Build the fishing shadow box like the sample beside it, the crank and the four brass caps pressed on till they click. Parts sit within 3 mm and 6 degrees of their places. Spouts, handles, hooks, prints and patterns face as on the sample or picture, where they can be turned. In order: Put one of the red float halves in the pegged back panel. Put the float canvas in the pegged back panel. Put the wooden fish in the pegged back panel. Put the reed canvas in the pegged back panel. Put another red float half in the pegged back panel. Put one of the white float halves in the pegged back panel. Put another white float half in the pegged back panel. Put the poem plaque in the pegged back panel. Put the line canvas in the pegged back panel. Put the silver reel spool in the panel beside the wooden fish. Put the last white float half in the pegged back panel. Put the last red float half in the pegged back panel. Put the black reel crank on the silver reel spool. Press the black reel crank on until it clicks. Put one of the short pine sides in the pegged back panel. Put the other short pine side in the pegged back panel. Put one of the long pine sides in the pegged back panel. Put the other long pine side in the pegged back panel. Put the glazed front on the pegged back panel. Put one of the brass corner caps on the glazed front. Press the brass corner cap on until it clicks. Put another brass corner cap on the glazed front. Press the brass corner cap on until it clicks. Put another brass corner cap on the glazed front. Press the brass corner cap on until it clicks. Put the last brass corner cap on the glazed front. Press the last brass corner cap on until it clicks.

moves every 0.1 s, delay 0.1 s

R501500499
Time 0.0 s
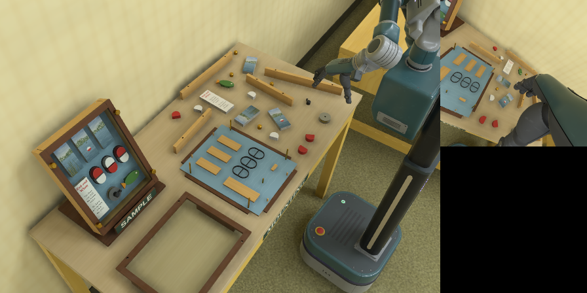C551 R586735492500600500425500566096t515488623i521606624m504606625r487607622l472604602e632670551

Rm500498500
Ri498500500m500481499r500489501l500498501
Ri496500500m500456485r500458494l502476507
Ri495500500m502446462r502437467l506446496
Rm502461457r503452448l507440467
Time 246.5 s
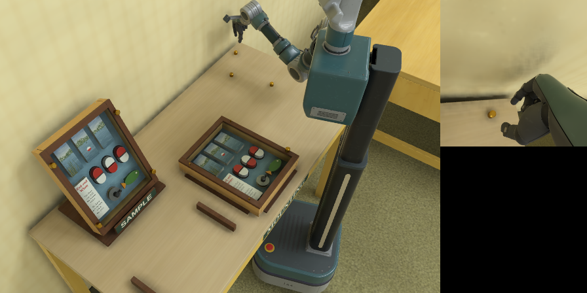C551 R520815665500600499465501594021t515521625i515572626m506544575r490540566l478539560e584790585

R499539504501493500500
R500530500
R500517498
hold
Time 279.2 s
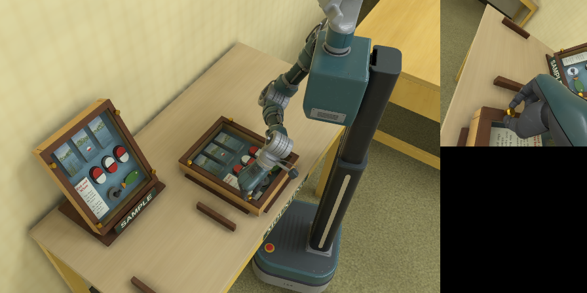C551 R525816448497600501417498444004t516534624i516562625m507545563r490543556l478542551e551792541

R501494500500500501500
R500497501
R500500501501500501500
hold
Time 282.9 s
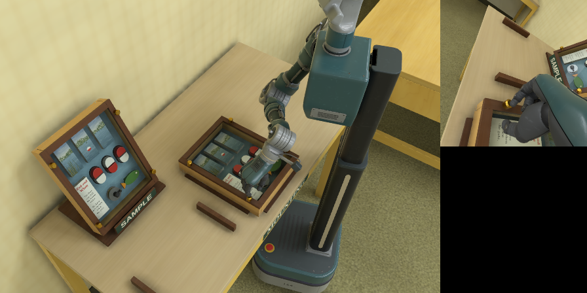C551 R529814452500600499417499444014t515526624i516566625m506544574r490540566l479540559e552793545

R502517502
R502517502i499504501
hold
Ri499505502
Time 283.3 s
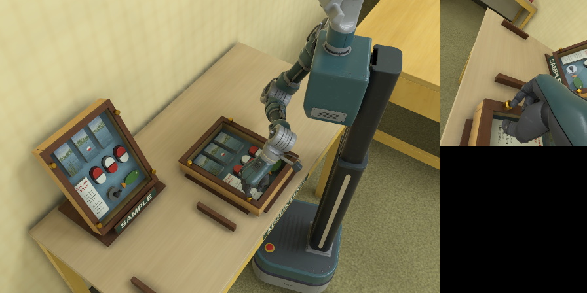C551 R529815451498600497417497444014t515526624i515565624m506544574r490540566l479539560e553793545

hold
Ri499506503
R502506501502500498500t500493500i500514503
R501488500501500499500t500488500i500522502
R500469499500500500500i500523501e489494492
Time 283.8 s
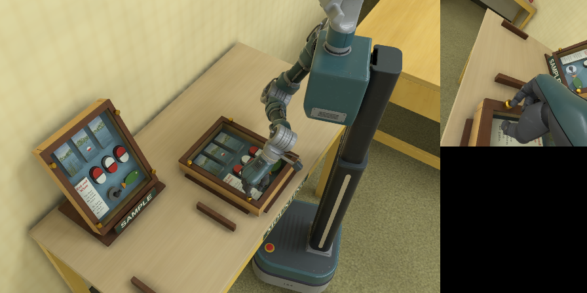C551 R529814452498600497417497444025t515520625i515576626m506544574r490540566l479539560e553794545

R499453497i500510499e483490485
R501448499i500496499e479487480
R502445499i500493500e467478479
R502446499i500495500e456467482
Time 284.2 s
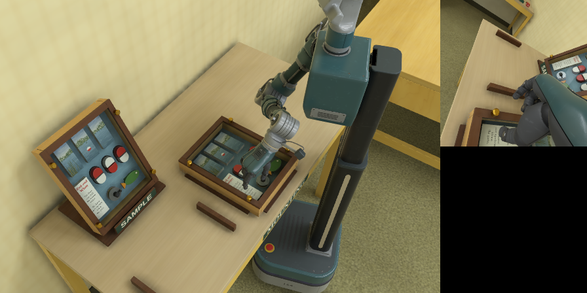C551 R529794451498600497417496444034t515514624i515582626m506544574r490540566l479539560e544788538

R501451499500500501500e455461485
R501460500i500499500e463464489
R501469500e471469491
R501480499e481478495
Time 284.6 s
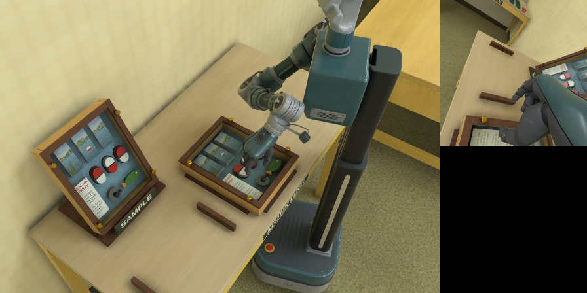C551 R529777451497600496417495444033t515514624i515580626m506544574r490540566l479539560e529774534

R501491499
hold
hold
hold
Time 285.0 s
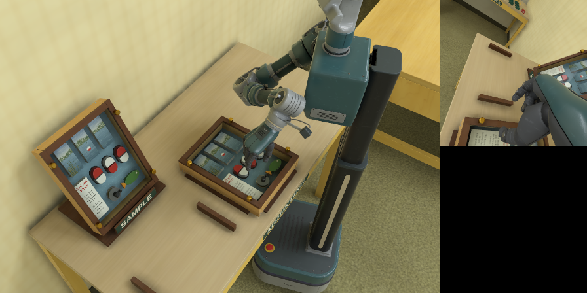C551 R529775451497600497417496444033t515514624i515580626m506544574r490540566l479539560e527771533

hold
hold
hold
hold
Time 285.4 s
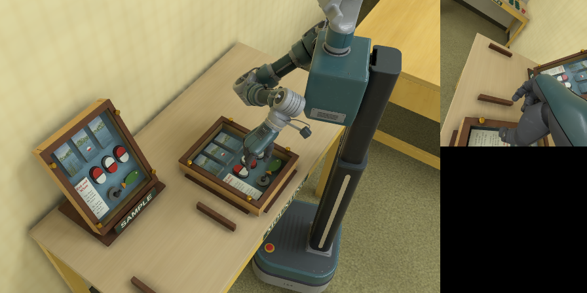C551 R529775451497600497417496444033t515514624i515580626m506544574r490540566l479539560e527771533

hold
